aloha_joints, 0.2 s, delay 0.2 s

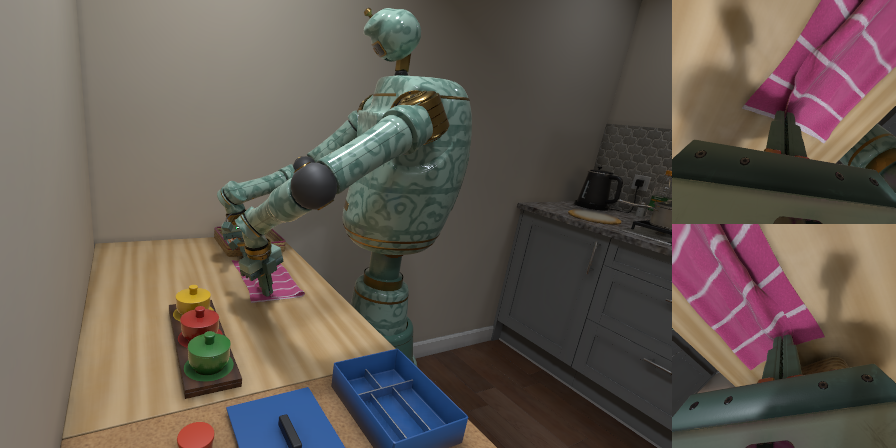R joints 45 11 -57 56 85 -111 -16, 441 -128 29, -26 -1 -97, 97 -5 -26, 1. L joints 63 30 -104 85 100 -68 25, 363 126 27, -21 -18 -96, -72 -63 27, 2. Torso joints 449. Base. Camera 351 1154 537, -15 -95 -28, -99 12 10
[1.097, 0.523, -1.818, 1.479, 1.748, -1.181, 0.443, 0.02, 0.783, 0.187, -0.989, 0.981, 1.480, -1.934, -0.281, 0.01, 0.449, 0.000, 0.000, 0.000]

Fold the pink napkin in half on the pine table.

[1.092, 0.511, -1.806, 1.424, 1.782, -1.192, 0.393, 0.05, 0.808, 0.150, -0.986, 0.896, 1.465, -1.908, -0.329, 0.00, 0.449, 0.000, 0.000, 0.000]
